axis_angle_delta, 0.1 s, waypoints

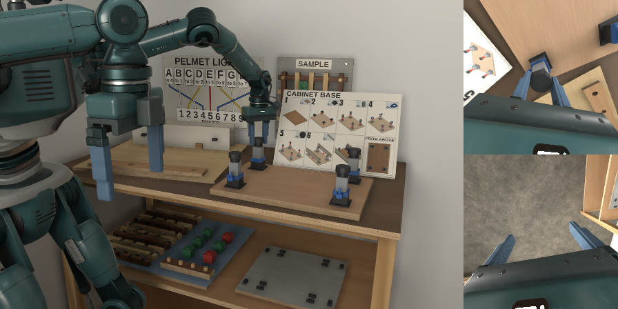R 502 -265 273, 0 0 -100, 0 100 0, 110. L 422 560 117, 0 0 -100, -68 -73 0, 39. Base. Camera 827 -706 462, -35 89 -29, 93 37 0

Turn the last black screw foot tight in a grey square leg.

right position: 0.0 0.0 0.0
left position: 0.0 0.1 0.0; rotation: 0.00 0.00 -1.00 26.7; gripper: 3.0
base: 0.1 0.0 0.0
